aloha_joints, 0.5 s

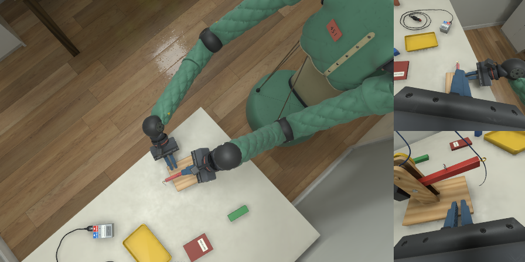R joints 36 18 -33 83 -106 72 -54, 863 0 33, 10 79 -61, 99 -13 0, 9. L joints 28 -11 -7 113 0 -99 168, 833 66 242, 66 -21 -72, -34 -94 -4, 0. Torso joints 723. Camera 834 148 1320, -11 -17 -98, -84 55 0
[0.494, -0.191, -0.121, 1.981, -0.005, -1.727, 2.933, 0.00, 0.624, 0.313, -0.581, 1.454, -1.842, 1.255, -0.943, 0.08, 0.723]

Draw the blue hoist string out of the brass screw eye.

[0.341, -0.148, -0.071, 2.205, 0.042, -1.806, 2.900, 0.00, 0.625, 0.312, -0.586, 1.450, -1.847, 1.257, -0.941, 0.09, 0.722]
